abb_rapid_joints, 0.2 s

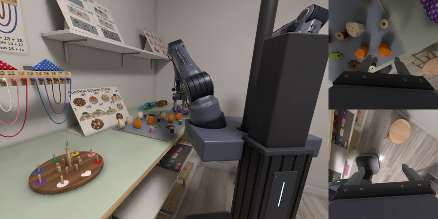R joints 9 7 -2 88 -20 82 -8, 408 -368 371, 0 0 -100, 0 -100 0, 110. L joints -4 54 1 76 -26 55 43, 573 164 113, -1 1 -100, 38 -92 -1, 67. Torso joints 577. Base. Camera -573 421 378, 97 -12 -23, -11 -99 3
T_ROB_R: MoveAbsJ [8.8,6.9,-2.0,88.0,-19.7,81.7,-8.5], vmax, fine, tool0;
T_ROB_R: g_MoveTo 110.0;
T_ROB_L: MoveAbsJ [-4.0,54.4,0.6,75.7,-25.8,54.6,42.8], vmax, fine, tool0;
T_ROB_L: g_MoveTo 67.0;
Set_torso [576.5];
Set_base [0.0,0.0,0.0];

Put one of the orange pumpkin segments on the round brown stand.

T_ROB_L: MoveAbsJ [-4.1,55.4,0.5,74.9,-25.8,54.1,43.2], vmax, fine, tool0;
